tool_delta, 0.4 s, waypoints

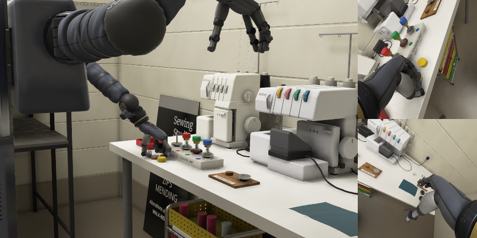R 124 -4 1038, 0 100 0, 91 0 42, 96, tips 15 -12 123, 21 106 124, 4 106 125, -13 107 122, -28 104 102. L -80 394 1648, 0 100 0, -97 0 23, 16, tips 17 -25 107, 17 -69 108, 7 -43 74, -9 -40 64, -21 -39 59. Base. Camera 1134, 0 15 99, 100 -1 0

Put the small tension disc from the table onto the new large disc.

L500500500500500500493t500496500i500505500m500500500r499500502l500500500 B500500500
